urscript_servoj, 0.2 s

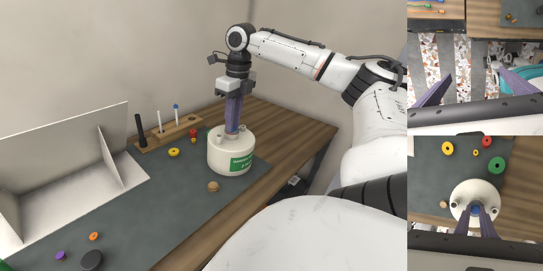R joints 126 85 -114 89 93 -101 11, 389 -549 165, 1 0 -100, -13 -99 0, 22. L joints 20 121 26 117 -39 112 -141, 230 341 371, 0 0 -100, 0 -100 0, 128. Torso joints 377. Base. Head -51 35. Camera 124 -68 504, 51 -64 -57, -78 -62 0
servoj([2.1941, 1.4755, -1.9957, 1.5490, 1.6196, -1.7625, 0.1921]) # right
rq_move(211) # right
servoj([0.3459, 2.1079, 0.4523, 2.0382, -0.6731, 1.9494, -2.4558]) # left
rq_move(0) # left
set_torso([0.377])
set_base([0.000, 0.000, 0.0000])
set_head([-0.8986, 0.6107])

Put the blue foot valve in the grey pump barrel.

servoj([2.1803, 1.4770, -2.0039, 1.5479, 1.6208, -1.7444, 0.1892]) # right
rq_move(254) # right
servoj([0.3395, 2.1143, 0.4555, 2.0351, -0.6711, 1.9462, -2.4576]) # left
set_base([0.000, 0.000, -0.0001])
